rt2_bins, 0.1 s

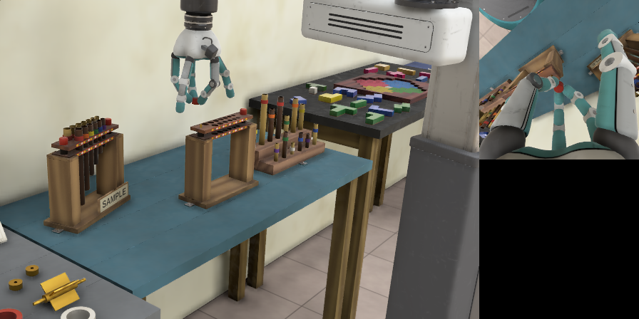R 482 195 871, 0 1 -100, 96 28 0, 12, tips 0 -14 146, 90 -29 145, 8 11 146, -9 11 146, -89 -29 145. Base. Camera -609 1001 1223, 71 -61 -34, -64 -77 5

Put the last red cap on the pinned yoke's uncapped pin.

0 129 124 119 127 128 125 255 128 128 128 128 128 128 128 128 128 128 128 128 128 128 128 128 128 128
